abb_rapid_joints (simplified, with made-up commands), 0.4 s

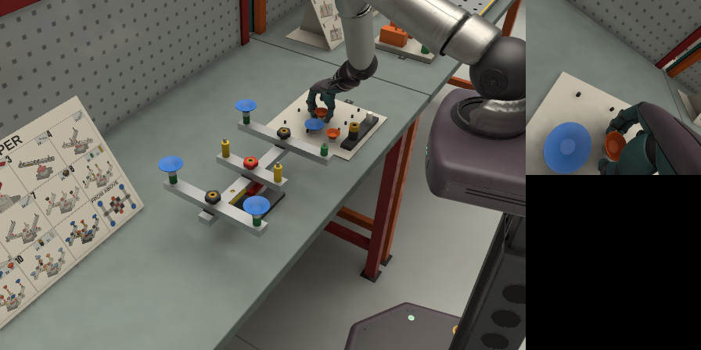R joints 18 71 -30 101 -39 -36 52, 464 -317 23, 0 0 -100, 87 -50 0, 33, tips 15 22 125, 24 70 125, 6 70 125, -10 40 66, -21 39 60. Torso joints 863. Base. Camera 165 952 909, 27 -71 -65, -94 -35 0
MoveAbsJ [17.6,70.8,-29.9,101.1,-38.5,-35.9,51.8], v10, fine, tool0;
g_MoveTo 33.2;
Set_thumb [15.2,22.0,124.7];
Set_index [23.8,70.1,125.5];
Set_middle [6.2,70.4,125.1];
Set_ring [-9.7,40.2,66.3];
Set_little [-21.5,39.2,60.0];
Set_torso [863.3];
Set_base [0.0,0.0,0.0];

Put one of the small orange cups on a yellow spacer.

g_MoveTo 18.2;
Set_thumb [15.3,30.2,124.7];
Set_index [23.9,61.9,125.5];
Set_middle [6.1,62.2,125.2];
Set_ring [-9.6,40.2,65.9];
Set_little [-21.3,39.3,60.1];
Set_base [0.0,-0.1,0.0];
